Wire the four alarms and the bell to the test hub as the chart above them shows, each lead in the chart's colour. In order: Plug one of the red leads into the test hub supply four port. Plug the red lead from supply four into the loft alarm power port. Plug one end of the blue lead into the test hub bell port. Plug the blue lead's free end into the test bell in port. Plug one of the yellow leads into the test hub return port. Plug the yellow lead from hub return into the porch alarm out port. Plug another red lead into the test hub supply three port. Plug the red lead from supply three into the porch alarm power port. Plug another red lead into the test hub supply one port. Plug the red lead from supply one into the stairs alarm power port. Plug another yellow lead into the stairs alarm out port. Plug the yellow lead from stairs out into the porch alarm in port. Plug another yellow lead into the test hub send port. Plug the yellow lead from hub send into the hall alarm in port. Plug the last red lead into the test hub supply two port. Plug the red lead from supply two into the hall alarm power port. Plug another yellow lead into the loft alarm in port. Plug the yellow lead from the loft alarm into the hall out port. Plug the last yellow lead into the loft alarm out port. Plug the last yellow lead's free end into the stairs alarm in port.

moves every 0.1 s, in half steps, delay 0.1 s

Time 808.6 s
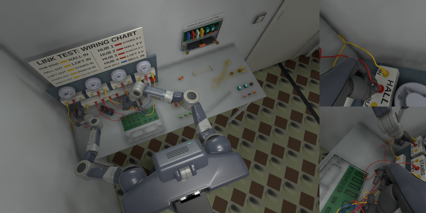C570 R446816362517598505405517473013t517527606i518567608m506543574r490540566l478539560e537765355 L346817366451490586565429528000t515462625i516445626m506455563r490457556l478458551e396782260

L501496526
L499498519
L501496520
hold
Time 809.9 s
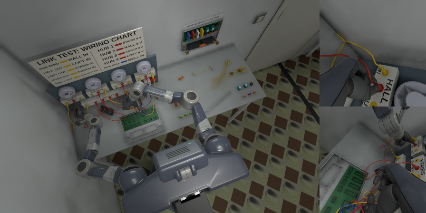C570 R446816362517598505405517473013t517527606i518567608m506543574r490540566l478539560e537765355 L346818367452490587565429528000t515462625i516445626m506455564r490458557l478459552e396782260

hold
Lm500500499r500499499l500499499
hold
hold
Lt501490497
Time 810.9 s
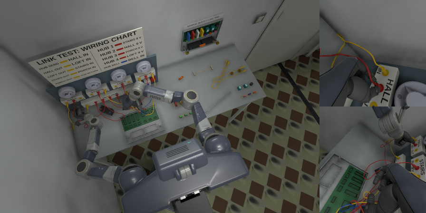C570 R446816362517598505405517473013t517527606i518567608m506543574r490540566l478539560e537765355 L346818367452490587565429528007t515469625i516437626m506456568r490458561l479460556e396782259

Li499492499m500501504l500501502
Lt500501500m500500502r500500502
L503498497l500500501
L508498490i499500500
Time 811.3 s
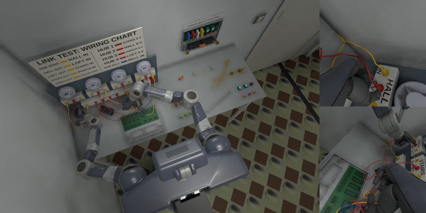C570 R446816362517598505405517473013t517527606i518567608m506543574r490540566l478539560e537765355 L346818367452490587565429528018t515475625i515428625m507457574r490460566l479461559e396782259

L513500482i499501500
L522502466i500502501
R503498499498498499500 L529502451i500503501
L538498440501500496500
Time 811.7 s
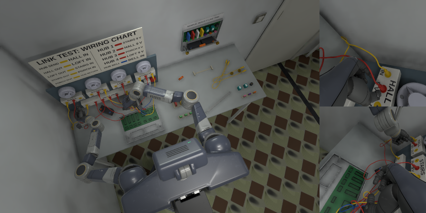C570 R446816362517598505405517473013t517527606i518567608m506543574r490540566l478539560e537765355 L349818361452490587565429528018t515475625i514428625m507457574r490460566l479461559e396782255

L543492437505500493500i500503500
R503498497 L546486447512500481500
L547484462518498464500
L547482477525498452500
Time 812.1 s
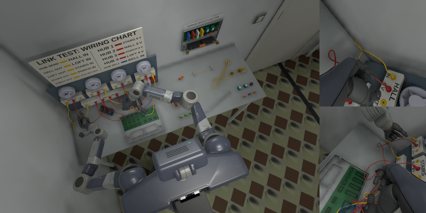C570 R445816362517598504406518472013t517527606i518567608m506543574r490540566l478539560e537765355 L358817349450490586556421524016t515475625i515431626m507456574r490460566l479461559e396783241

L546482487530498445500
L545482489531498441500
R503498499 L543480489529500441500
L543480489529500442500
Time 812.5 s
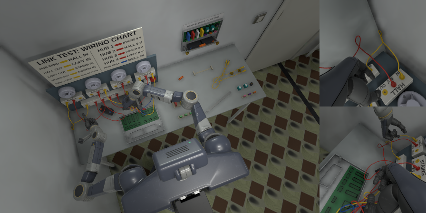C570 R445816362517598504406517472013t517527606i518567608m506543574r490540566l478539560e536765355 L369813345445495583511401502016t515475625i515431626m507456574r490460566l479461559e398782230

L540482490529498447500
L531486493521498461500
L519490495514500475500
hold
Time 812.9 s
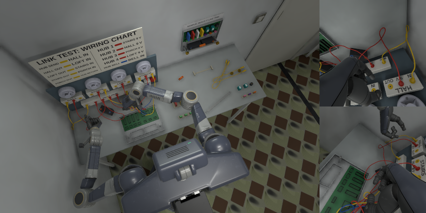C570 R445816362517598504406517472013t517527606i518567608m506543574r490540566l478539560e536765355 L375811344443499582481403486016t515475625i515431626m507456574r490460566l479461559e400782223

L505498498501500496500
hold
L503498499
hold
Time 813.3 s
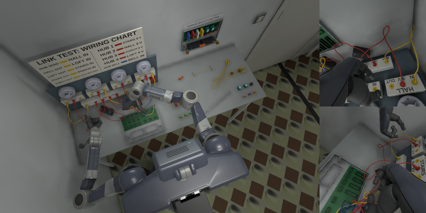C570 R445816362517598504406517472013t517527606i518567608m506543574r490540566l478539560e536765355 L375811343443500582479403485016t515475625i515431626m507456574r490460566l479461559e400782223

hold
hold
B499497502
B497491504
B495484507
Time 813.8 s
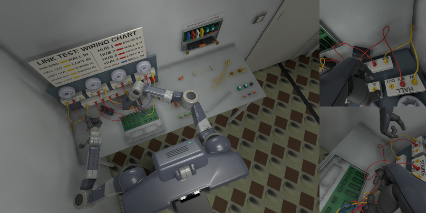C570 R445816362517598504406518472013t517527606i518567608m506543574r490540566l478539560e537765355 L375811343443500582479403485016t515475625i515431626m507456574r490460566l479461559e400782223

B493478510
B491472513
B489466516
B488461519
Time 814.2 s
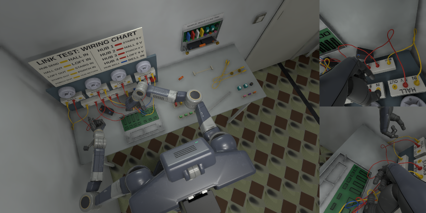C570 R452816360517598505406518469013t517527606i518567608m506543574r490540566l478539560e544765356 L382811339440500580479403484016t515475625i515431626m507456574r490460566l479461559e411782220

B486456521
B485451523
B484446525
B482442526
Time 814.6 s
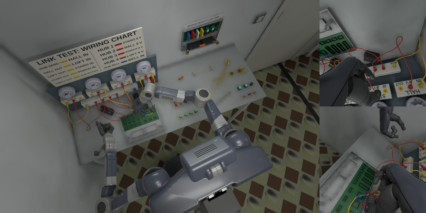C570 R467816357517598506409518462013t517527606i518567608m506543574r490540566l478539560e561765360 L399811331435500576480403483016t515475625i515431626m507456574r490460566l479461559e440782213

B481440528
B481437529
B481435530
B480433531
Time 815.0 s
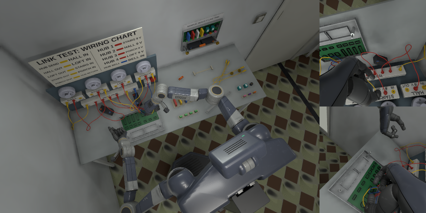C570 R484816354516598507412517456013t517527606i518567608m506543574r490540566l478539560e575765364 L418810323429500570482403481016t515475625i515431626m507456574r490460566l479461559e464782209

B479432532
B479432532
B480432532
B480433531
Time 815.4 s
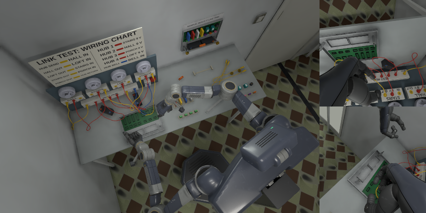C570 R508816353515598509417517446013t517527606i518567608m506543574r490540566l478539560e599765373 L446810315422500562484403480016t515475625i515431626m507456574r490460566l479461559e508782207

B480434530
B481437529
B482440529
B483443527
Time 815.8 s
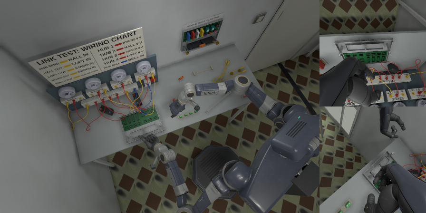C570 R526816354514598510422517440013t517527606i518567608m506543574r490540566l478539560e613765380 L467810311417500556486403478016t515475625i515431626m507456574r490460566l479461559e533782208

B484447525
B485451522
B486456520
B488461518
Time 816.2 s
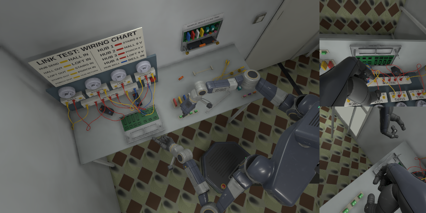C570 R542816356513598511427517434013t517527606i518567608m506543574r490540566l478539560e627765389 L487810309413500549488403477016t515475625i515431626m507456574r490460566l479461559e561782211

B489467516
B491472513
B493478510
B495485507
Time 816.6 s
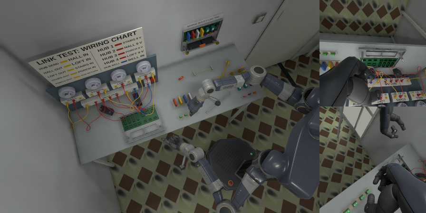C570 R554816358513598512431517430013t517527606i518567608m506543574r490540566l478539560e637765396 L501810308410500544489403477016t515475625i515431626m507456574r490460566l479461559e582782215

B497491505
hold
hold
hold
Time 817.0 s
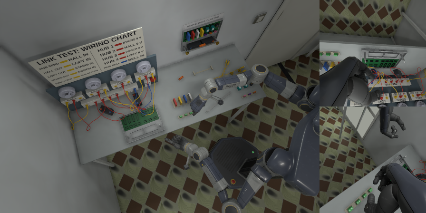C570 R556816359513598512432517429013t517527606i518567608m506543574r490540566l478539560e638765397 L504810308410500543489403477016t515475625i515431626m507456574r490460566l479461559e584782215

hold
hold
hold
hold
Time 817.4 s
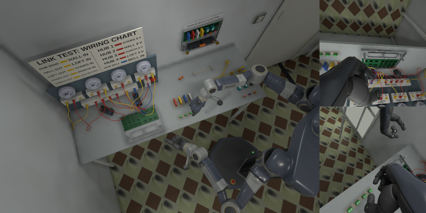C570 R556816358513598512432517429013t517527606i518567608m506543574r490540566l478539560e638765397 L504811308410500543489403477016t515475625i515431626m507456574r490460566l479461559e584782215

hold
hold
R510502512500504500500i500499500 L495498507
R523506531500510503500t500504499i500496499m500500499r500500499l501500499 L484496516
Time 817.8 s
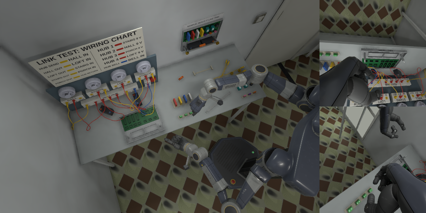C570 R556816359513598512431517429013t517527606i518567608m506543574r490540566l478539560e639765398 L504811308410500543489403477016t515475625i515431626m507456574r490460566l479461559e584782216

R537512555500516503500t501502500i500498500m500501500r500500501l501500500 L473496527
R550516573500524503500t501505499i501496499m500500499r500500499l500500499e561512556 L465496534
R556518584500528503500t500500501i500500501m500500501r500500501l500499500e574512558 L469498528
R558520587500528503500t500502499i500496499m500500499r500500499l500500499e580516553 L481498518
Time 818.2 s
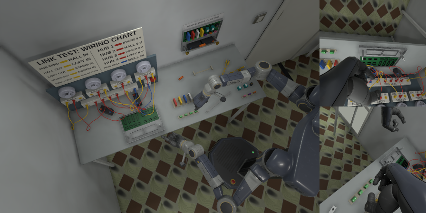C570 R562819369512599510423516438009t518530606i518564607m506544574r490540566l479539559e648767407 L498810313410500543489403477016t515475625i515431626m507456574r490460566l479461559e578781220

R560520585500528503500t500498501i499501501m500500501r500500501l500500501e578518545 L494496508
R560520585501528504500i500501500e580518538 L500496500
R559520588501530504500e581514532 L504498499500502500500
R558520590500530503500e577514525
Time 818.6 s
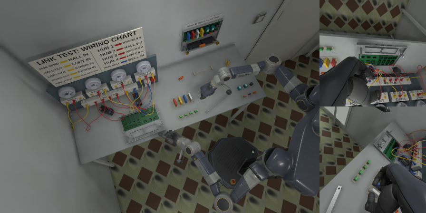C570 R575824389511599508411514457009t518530606i518564608m506543574r490540566l479539560e666771418 L494810315410500543489403477016t515475625i515431626m507456574r490460566l479461559e576780223

R558522590500528503500e576518518
R558522587500528503500e573514513
R559520588500528503500e569512508
R558520587501528504500e567516502 L502498499
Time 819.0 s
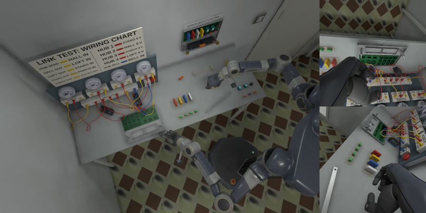C570 R589829411510599505403511480010t518529607i518564608m506543574r490540566l478539560e688775422 L495810315410500544489403477016t515475625i515431626m507456574r490460566l479461559e576780223

R557520588501530504500e561516499
R557520588500530503500e559514496
R559522588500528503500e552514494
R558520587501528504500e548512492
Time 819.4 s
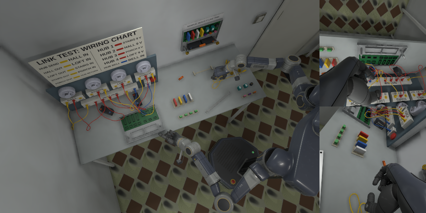C570 R601834431508600502400508503010t518529607i518564608m506543574r490540566l478539560e702778422 L495810315410500544489403477016t515475625i515431626m507456574r490460566l479461559e576780223

R558520587501530504500e542512491
R557520588500530503500e534512491
R557520588500528503500e528512490
R558520587501528504500e524510491
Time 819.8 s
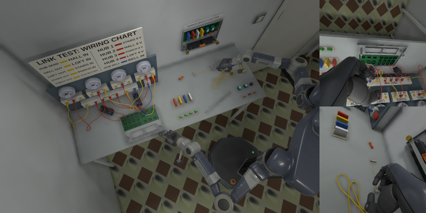C570 R613838450505600501403505525010t518529607i518564608m506543574r490540566l478539560e711781419 L495810315410500544489403477016t515475625i515431626m507456574r490460566l479461559e576780223

R557522585501528504500e519510492
R558520587503530503500
R557520588503530503500
R557520585501528504500
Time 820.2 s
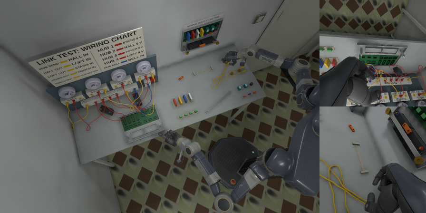C570 R624843467503600500410502543010t518529607i518564608m506543574r490540566l478539560e714783418 L495810315410500544489403477016t515475625i515431626m507456574r490460566l479461559e576780223

R551526575500526503500e490506500
R542532564500522503500e483506501
R527542542501514502500e477516498
R515552519503508500500e478522495
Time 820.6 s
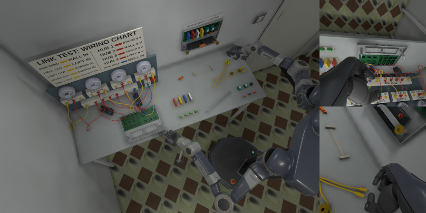C570 R635849485500600499420501560010t518529607i518564608m506543574r490540566l478539560e712785417 L495810315410500544489403477016t515475625i515431626m507456574r490460566l479461559e576780223

R504544505
R503528500
R500514497
hold
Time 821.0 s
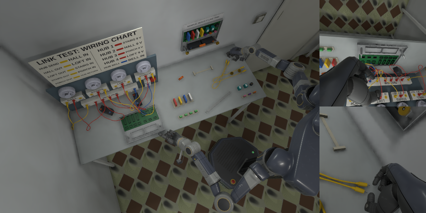C570 R637859488500600500422500563010t518529607i518564608m506543574r490540566l478539560e709789416 L495810315410500544489403477016t515475625i515431626m507456574r490460566l479461559e576780223

hold
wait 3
R500496497 L500500497
hold
hold
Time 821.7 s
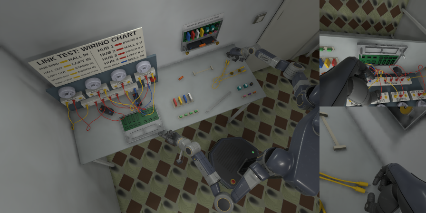C570 R637859487500600500422500563010t518529607i518564608m506543574r490540566l478539560e709789416 L494810315410500544489403477016t515475625i515431626m507456574r490460566l479461559e576780223

hold
R499512496498490501500
R497524490498478501500
R495534488500472500500
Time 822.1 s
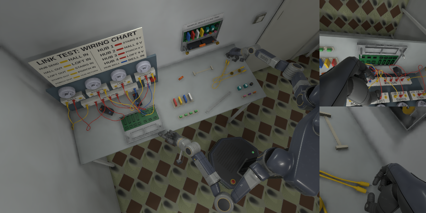C570 R636862487500600500417500556010t518529607i518564608m506543574r490540566l478539560e707791416 L495810315410500544489403477016t515475625i515431626m507456574r490460566l479461559e576780223

R497538490500474500500
R498534491500484500500
R504526492
R512514493
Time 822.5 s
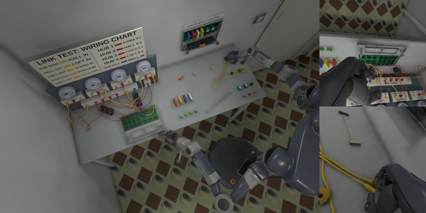C570 R636869485500600499411500545009t518529607i518564607m506543574r490540566l478539560e701794414 L494811315410500544489403477016t515475625i515431626m507456574r490460566l479461559e576780223

R518508490
R520508489
R521508488
R520510489i499500502
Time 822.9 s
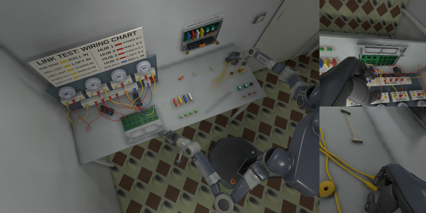C570 R639870483499600500411499546010t518529607i518564607m506543574r490540566l478539560e705796413 L494810315410500544489403477016t515475625i515431626m507456574r490460566l479461559e576780223

R518508490
hold
hold
hold
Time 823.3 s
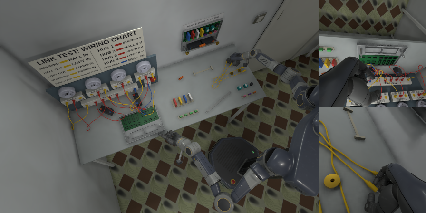C570 R641871483500600500411500546010t518529607i517565609m506543574r490540566l478539560e707797412 L495810315410500544489403477016t515475625i515431626m507456574r490460566l479461559e576780223

Ri500500499
hold
hold
hold
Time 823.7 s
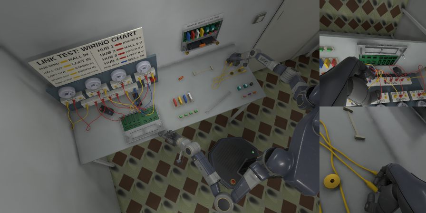C570 R641871482500600500411500546010t518529607i517565608m506543574r490540566l478539560e707797412 L494810315410500544489403477016t515475625i515431626m507456574r490460566l479461559e576780223

hold
Rt500504500i500497500
Rt500505500i501495500
hold
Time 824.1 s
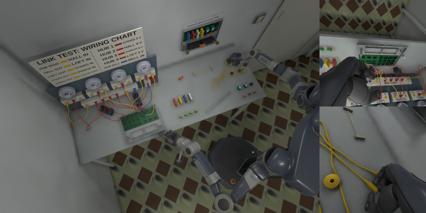C570 R641871483500600499411500546008t518531607i518564608m506543574r490540566l478539560e707797412 L494810315410500544489403477016t515475625i515431626m507456574r490460566l479461559e576780223

Ri501495500
Rt500501500i500495500
Rt500501500i500495500
Rt500499499i500499499
